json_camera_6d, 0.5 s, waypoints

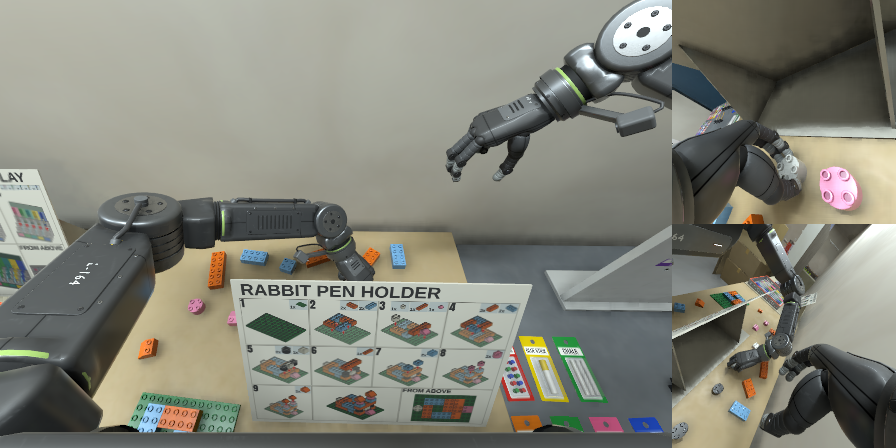R 219 -78 419, -1 62 78, -100 -6 4, 51, tips 13 7 105, 20 71 105, 6 71 105, -8 34 56, -18 33 50. L 39 159 627, 0 62 79, -71 -55 43, 24, tips 13 -20 104, 21 -57 105, 5 -57 105, -8 -34 54, -18 -33 49. Base. Head 0 52. Camera 611, 0 -62 -79
{"right": {"position": [0.219, -0.078, 0.419], "rotation": [-0.068, 0.782, -0.619, -0.998, -0.057, 0.038], "gripper": 0.051, "thumb": [0.013, 0.007, 0.105], "index": [0.020, 0.071, 0.105], "middle": [0.006, 0.071, 0.105], "ring": [-0.008, 0.034, 0.056], "little": [-0.018, 0.033, 0.050]}, "left": {"position": [0.039, 0.159, 0.627], "rotation": [-0.701, 0.560, -0.441, -0.713, -0.551, 0.434], "gripper": 0.024, "thumb": [0.013, -0.020, 0.104], "index": [0.021, -0.057, 0.105], "middle": [0.005, -0.057, 0.105], "ring": [-0.008, -0.034, 0.054], "little": [-0.018, -0.033, 0.049]}, "base": [0.000, 0.000, 0.000], "head": [0.000, 0.900]}

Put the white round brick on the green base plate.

{"right": {"position": [0.220, -0.078, 0.420], "rotation": [-0.068, 0.782, -0.619, -0.998, -0.057, 0.038], "gripper": 0.052, "thumb": [0.013, 0.008, 0.105], "index": [0.020, 0.071, 0.105], "middle": [0.006, 0.071, 0.105], "ring": [-0.008, 0.034, 0.055], "little": [-0.018, 0.033, 0.050]}, "left": {"position": [0.039, 0.147, 0.612], "rotation": [-0.701, 0.560, -0.441, -0.713, -0.552, 0.433], "gripper": 0.009, "thumb": [0.014, -0.030, 0.101], "index": [0.019, -0.050, 0.103], "middle": [0.005, -0.051, 0.103], "ring": [-0.009, -0.034, 0.049], "little": [-0.017, -0.033, 0.045]}, "base": [0.000, 0.000, -0.001], "head": [0.003, 0.903]}
